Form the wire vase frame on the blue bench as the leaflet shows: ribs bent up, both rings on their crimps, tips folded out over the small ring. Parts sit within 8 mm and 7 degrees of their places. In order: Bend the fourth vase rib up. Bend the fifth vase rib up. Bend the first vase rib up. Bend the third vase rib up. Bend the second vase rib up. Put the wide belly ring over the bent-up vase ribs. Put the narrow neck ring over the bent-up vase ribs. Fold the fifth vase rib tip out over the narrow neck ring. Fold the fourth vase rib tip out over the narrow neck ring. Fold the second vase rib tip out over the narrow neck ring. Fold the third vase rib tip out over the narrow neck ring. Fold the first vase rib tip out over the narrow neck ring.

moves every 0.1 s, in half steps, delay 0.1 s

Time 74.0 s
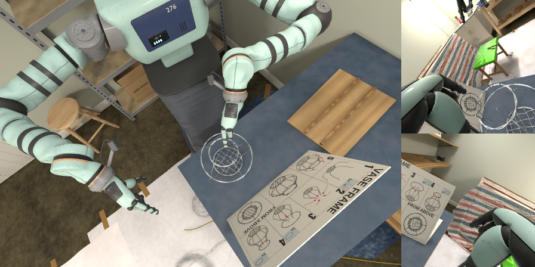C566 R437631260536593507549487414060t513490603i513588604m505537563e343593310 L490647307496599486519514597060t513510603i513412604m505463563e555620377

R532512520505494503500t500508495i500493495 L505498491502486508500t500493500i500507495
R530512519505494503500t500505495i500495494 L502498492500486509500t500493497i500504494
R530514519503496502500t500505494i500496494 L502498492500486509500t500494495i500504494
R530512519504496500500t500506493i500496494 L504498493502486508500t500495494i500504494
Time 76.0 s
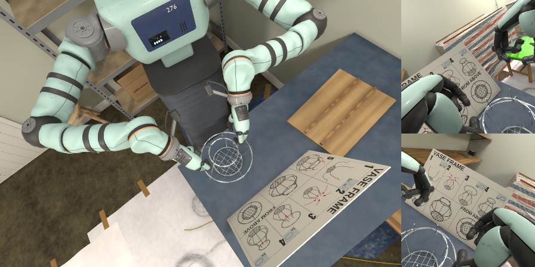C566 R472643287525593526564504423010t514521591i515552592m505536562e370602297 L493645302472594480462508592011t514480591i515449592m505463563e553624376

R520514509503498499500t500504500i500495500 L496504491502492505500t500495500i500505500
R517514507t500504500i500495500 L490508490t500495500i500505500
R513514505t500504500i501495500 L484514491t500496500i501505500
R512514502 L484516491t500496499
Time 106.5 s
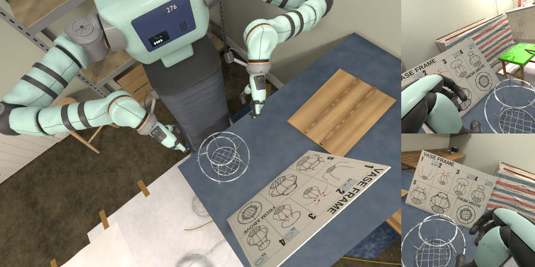C566 R456642302536590525548505413023t513515591i513564592m506536563e354591304 L505643323461590479463506593023t514485591i514436592m506463562e564628402

hold
hold
hold
R509506492502500501500t501504500i501495500 L488504484t500496500i500505500
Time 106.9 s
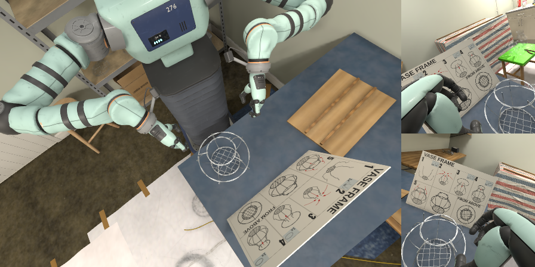C566 R455641303536590525549505413023t513515591i513564592m506536563e353591304 L504643323461590479463506593023t514485591i514436592m506463562e564628402

R519512490503500502500 L478510474501498498500
R522514489503500502500i501495500 L476512470502496497500i500505500
R520514489504500500500t500502500i500495500 L476510470500496496500t500498500i500505500
R520514489504502500500t500502500i500495500 L476510470500496496500t501498500i501505500
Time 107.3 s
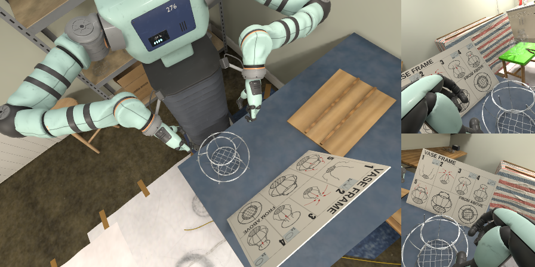C566 R459643302535590527549507413017t514518591i514559592m506536563e358593302 L501645319463590479462506592017t514482591i514441592m506463562e561630396

R522514489503500502500t500503500i500495500 L475510472t501497500i501505500
R522512489503500502500t501503500i501495500 L475510472502496497500t501497500i501505500
R523512488503500502500t501504500i501495500 L476510470t500496500i500505500
R521514487503500502500t501504500i501495500 L476512470501496498500t500496500i500505500
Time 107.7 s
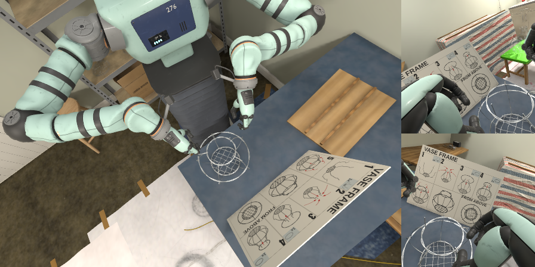C566 R464646300534589529548510413011t514521591i515553592m506536563e363595299 L496647313466591479460506591011t514478591i515447592m506463562e556632387

R520514489504500500500t500504500i500495500 L477510471502496497500t500496500i500505500
R522512489504500500500t500504500i500495500 L476510470t500497500i501505500
R522512489503500502500t500503500i501495500 L475510472499498497500t500497500i501505500
R522514489t500503500i501495500 L475512472500496496500t500497500i501505500
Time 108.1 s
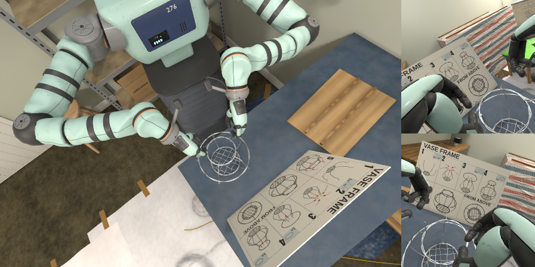C566 R469649298533589532548514413003t515526591i515547592m506536563e369597297 L491649307468592479458506591003t515474591i515453592m506463562e551633380

R519514490502500501500t500504499 L478510474t500496500
R511508493t500505499i500498499 L487506483501498498500t500495500
R503502495t500505500 L495502493t500495500
Rt500504500 L498500496t500495500
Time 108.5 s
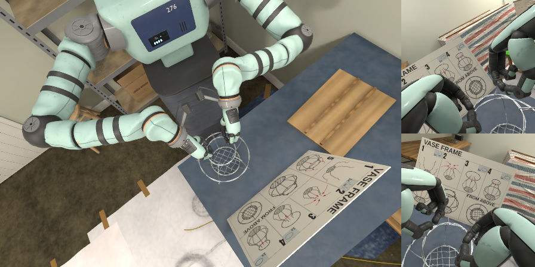C566 R474651297532589534548515414000t515530590i516542592m506536563e373599296 L487651303470593479456506590000t515470591i516458592m506463562e546634375

Rt500504500 Lt500495499
Rt500500499 Lt500498498i500502498
Rt500502499i500497499m500500498 Lt500498498i500503498m500500498
R498502495m500500497 Lm500500497
R499502493502500501500
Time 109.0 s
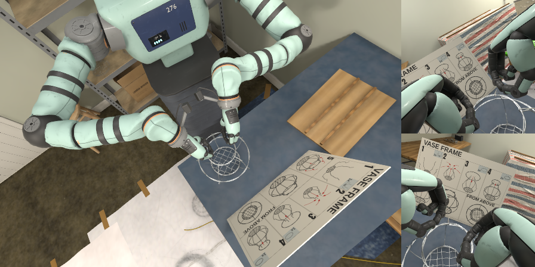C566 R474651297532589533548515414000t515533590i516543592m506536562e373599296 L487651303470593479456506590000t514467591i516458592m506463562e546634374

Rm500500497 Lt501498499m500500497
hold
hold
R499510497m500500499 L499510497
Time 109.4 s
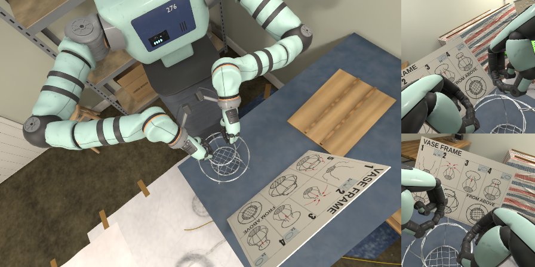C566 R474651297532588534548516414000t514533591i516542592m506537558e374599296 L487651303470593479456506590000t515467591i516458592m506463558e546634374

R499524497 L499520497
R498544496 L499528497
R498560496 L499534497
R498560496 L501530498i500502499
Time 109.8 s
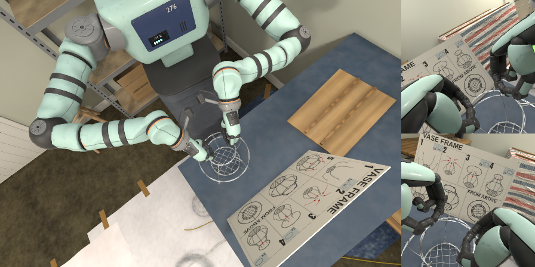C566 R474659297532589534548516414000t514533591i516542592m506537558e374602296 L487656303470593479456506590000t515467591i516458592m506463558e545636376

R495550497 L504522500
R489530496 L509512505t500499499
R484512496 L512504511i500501499
R489502496 L515500513
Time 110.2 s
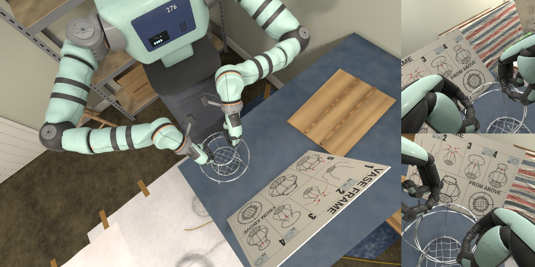C566 R472667296532588534548516414000t514533591i516542592m506537558e374609297 L488660304470593479456506590000t515467590i516458592m506463558e546639379

R493500496 L518500513i501502499
Ri501498498 L512500507t501491495i502509494
Rt499509494i502492494 Lt502484489i504516487m500500499
Rt500517488i504486488m500500499 Lt503480486i504519483m500500497
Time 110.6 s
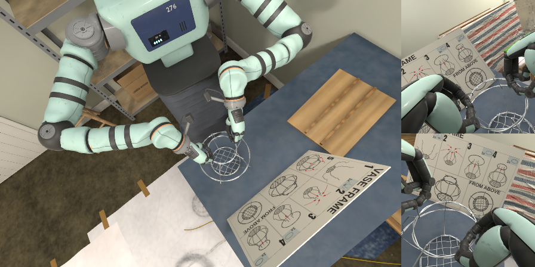C566 R472667297532588534548516414000t518533591i516541591m506537558e373609297 L490660307470593479456506590000t515467590i516458592m506463558e548639382

Rt500520485i504483485m500500498
Rm500500497 L507500499t503481486m500500498
Rt500519486i504483485 Lm500500498
Rm500500498 L513502505
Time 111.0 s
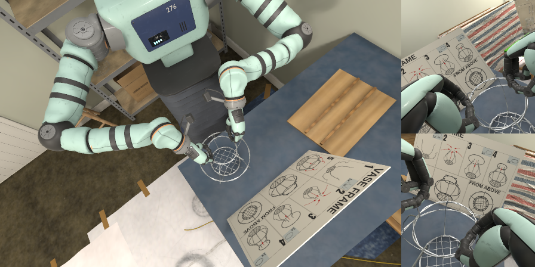C566 R472667297532589534548516414000t518535590i516541591m506537555e373609297 L491660307470593479456506590000t515466590i516459591m506463555e548639382

Rt500520485i504482484m500501498 L519504511t504481486m500499498
L519508511
L520512509
L517518507
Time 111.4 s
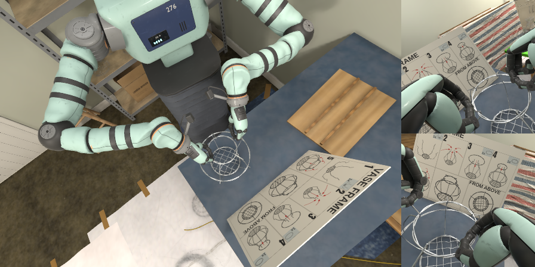C566 R472667297532589534548516414000t518535591i516541591m506537553e373609297 L493661309470593479456506590000t515466590i517459591m506462553e550639385

L513524505
L511528501i504518484
L507530499e511504522
L504532498
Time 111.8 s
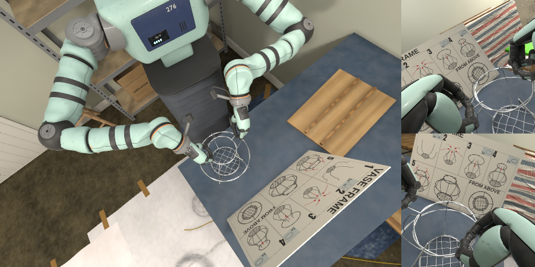C566 R471667297532589534548516414000t518535591i516541591m506538553e373609297 L495664311470593479456507590000t515465590i517459591m506462552e551640388

L500532496
L500530496t503482488i504517485
L498528495t503484490i503514489m500500501
R499500493t498509494i502493494 L497522494t503483489i503514488
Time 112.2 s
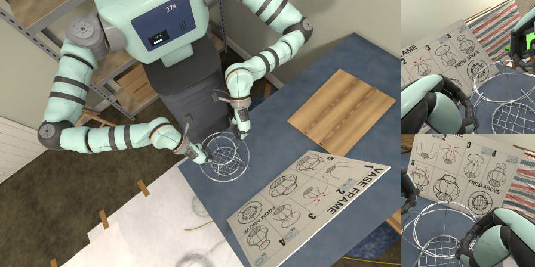C566 R471667297532589534548516414000t518535591i516541591m506538553e372609297 L495669311470593478456507589000t515465589i517459591m506462552e551642389

R501500494t497507496i501494496m500500501
R503500495t498510494i502492494m500500502 L498504496t503482488i503515487
R505502496t500517488i504485488 L498498496i504516487
Rt500519486i504483486m499500500 L496496495t504482488i504516486
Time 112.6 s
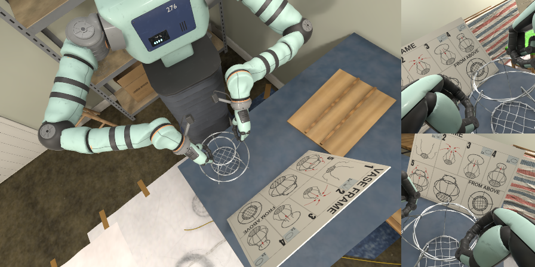C566 R472667296532589534548516414000t518535591i516542591m506537554e373609297 L495669310470593479456506590000t514465589i517459591m506462553e551642390

Rm500500499 Lt504481487i504517485
Lt503485490i504513489m500500498
Ri504484487m500500499 Lt502490493i503509492
Rt499514490i503487490m500500498 Lt501495496i501505495
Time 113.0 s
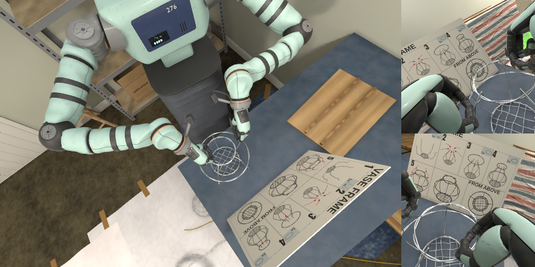C566 R472667296532589534548516414000t518536591i516542591m506537554e373610297 L495669310470593479456506590000t514465590i516459591m506462552e551642389

Rt498510493i502491493 Lt501500499i501500499m500499498
Rt498506495i501495496m500500498 Lt500502500i500499500m499500500
Rt497501497i500499498 Lm500501503
R499498497t497499498i500501499 L499496497m500502504
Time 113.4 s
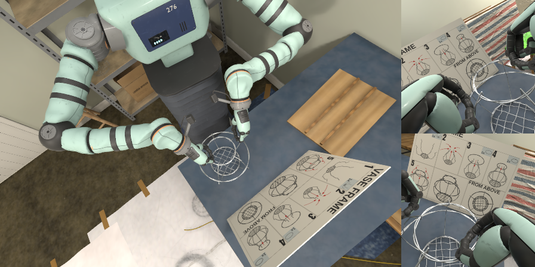C566 R472667296532589534548516414000t518535590i516542591m506538551e373610297 L495669310470593479456506590000t514467589i517457591m505462551e551642389

R501496498t497495499i499506500m500499505 L498492496m500501504
R501492498t498491500i499510501m500499507e511490497 L494488494t502491495i502508494m500500503
R500484496t499491501i499510501m500499510e509482496 L494482494t503484490i504514489
R494480494t499495501i499506501 L493482492t503484489i504514488m500499498
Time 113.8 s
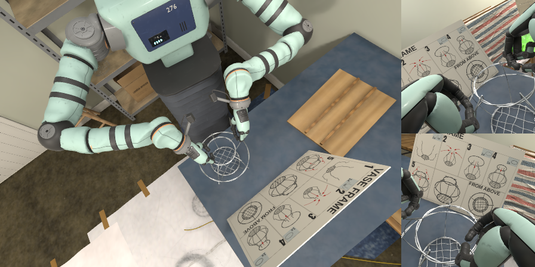C566 R472666297532589534548516414002t515528589i515550591m506536557e373608297 L494667310470593479456506590000t514467589i516458590m506463556e551641388

R487478495t500498501i500502501 L491484488t502488493i503510492m500500498
R479482493i500499500 L487486486t501494496i502506496m500500498
R470492492t500501500 L485488487t501499499i501501499m500500498
R467500493t500501500 L486492488t500502500i501498500m500500498
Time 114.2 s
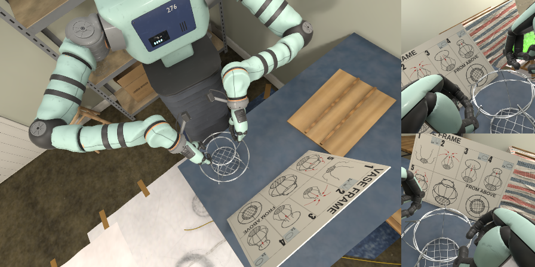C566 R469662296532589534548516414007t515525590i515553592m506536562e371605297 L492663308470593479456506590000t514466589i516458590m506463554e550640385

R472506493 L491494488m499500500
R482506495 Li500499500m500500502
R493504496t500501500i500499500 Lt501496498i501503498m500501504
L499500497t502488493i502511492
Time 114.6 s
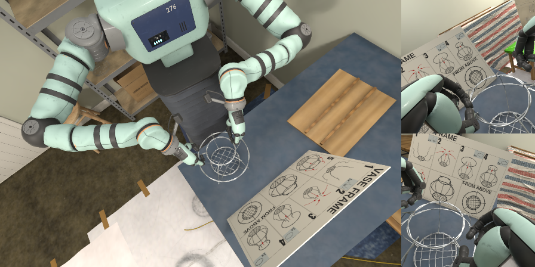C566 R464662295532589534548516414006t515526590i515553592m506536562e365604299 L491662307470593479456506590000t514467589i517456590m505463554e548640382

Lt503482488i503516487m500500501
Rt500499500 Lt503486491i503513490m500500498
R497502498t500504500i501495500 L498502496t503490494i503510493
R493504501 L496506495t502495497i502506496m500500498
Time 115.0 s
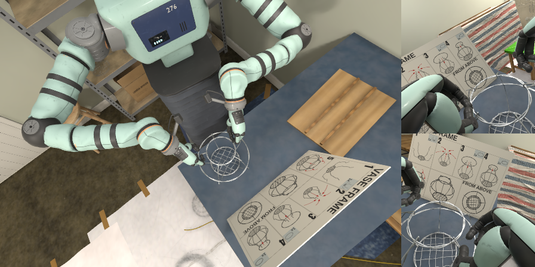C566 R464662295532589534548516414005t515526590i515552592m506536562e365604299 L491662307470593479456506590000t513465588i516458590m505463555e548640382

R491508500i501495500 L496512495t501499499i501502499m500500498
R492514498t500503500i500495500 L498516496t501503501i501499501m500500498
R493518496t500503500i500495500 L499516497i501498501m500499500
R494518494t500503500 L499514497m500500502
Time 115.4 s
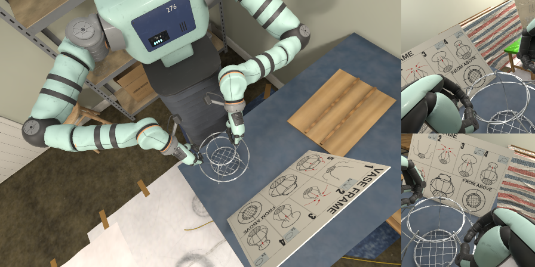C566 R463665296532588534548516414000t515531590i516545592m506536562e364605299 L490665306470593479456506590000t514467588i517457590m505463553e548641383

R496518495t500504500 L499508497t501496498i501504498m500500503
R498518496t500504500 Lt502487493i502512492m500500503
R500518496t500500499i500499499 Lt503481488i503516487m500500501
R502518497t500502498i501497498m500501499 Lt503485490i503513489m500500498
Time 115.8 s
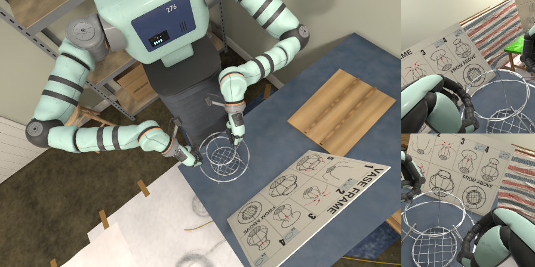C566 R462668295532589534548516414000t515534591i516543591m506536562e364608299 L490666306470593479456506590000t514466588i517458590m505463556e547642383

R501518498t501504497i501496498m500500498 Lt503489494i503510493
L500502496t502494496i502506496m500500498
R500508500t500505498m500500498 Lt501499499i501502499m500500498
R500500500i500497501 Lt501502501i501498501m500500498
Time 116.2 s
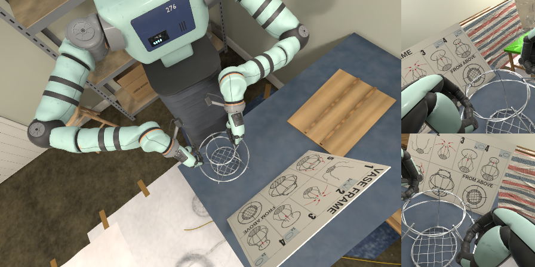C566 R462669295532588534548515414000t515532590i517541589m506536560e364609299 L490666306470593479456506590000t513466588i516458590m506463553e547642383

R501496498 Lm500499500
R501498498 Lm500500502
Lt501496498i501503498m500500504
Lt502489492i502510492
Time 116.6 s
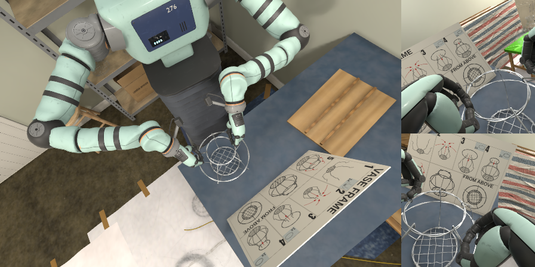C566 R463669296532588534548516414000t515532591i517540590m506537559e364608299 L490666306470593479456506590000t514467589i517457591m506463554e548642384

Rt500506497 Lt503483487i503516486m500500501
Lt502488492i502511492m500500498
Ri500498499 Lt503491494i503509494m500500498
R499500497t499500500i499505501m500500501 Lt501499499i501500498m500500501
R499496497t499491499i498516502m500500502 L498496496t500512502i499485502
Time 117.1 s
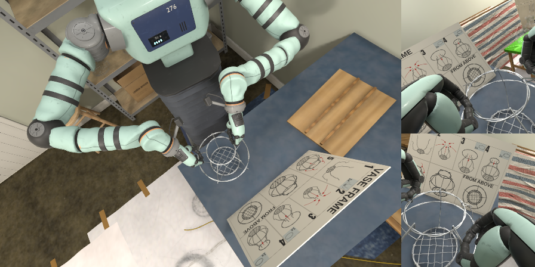C566 R462669296532588534548516414000t515532591i517540590m506537559e364608299 L490666306470593479456506590000t514465588i516458590m506463554e547642383

R498490496t499486499i497521501 L498488496t499523503i498476503m500501506
R498480496t499486500i497517500m499500502 L499480497i497479502m500500505
R499464497t500490501 L499466497m500500505
R498450496t500495500i500504500m500500501 L499450497t500503500i499497500
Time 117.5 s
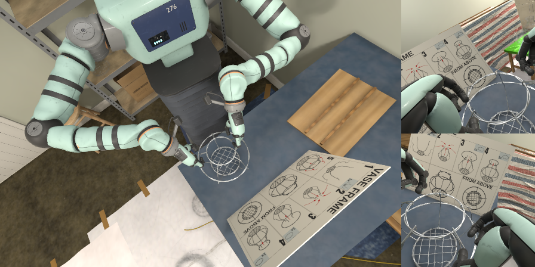C566 R462666296532588534548516414016t514520590i514560592m505536561e364607299 L490664306470593479456506590021t513484591i515437592m506464559e548641383

R490440497i500501500 L502438504m500500502
R483434502 L508434514i500501500e526458499
R466438508 L514438528t500499500e534456513
R449446513 L522446542i500501500
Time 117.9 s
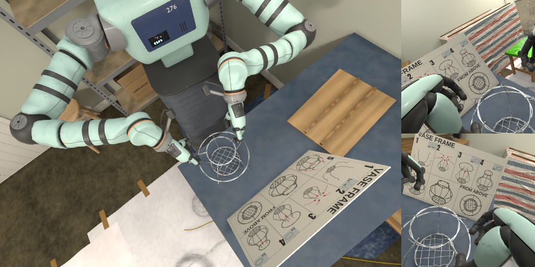C566 R461653296532589534548516414022t514515591i514564591m505536562e361598300 L491651308470593479456506589026t513487591i514434592m506463562e550634380

R433456517 L529456558i500501500
R430468518 L530468561
R456484509 L518484538t501499500i500501500
hold
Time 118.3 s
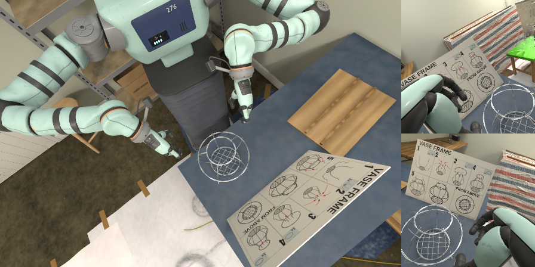C566 R447643300532589533548515414022t514515591i514564591m505536562e348589307 L497641320470593478456507589024t513486591i514435592m506463562e559626387

hold
R499504493 Lt500499500
hold
hold
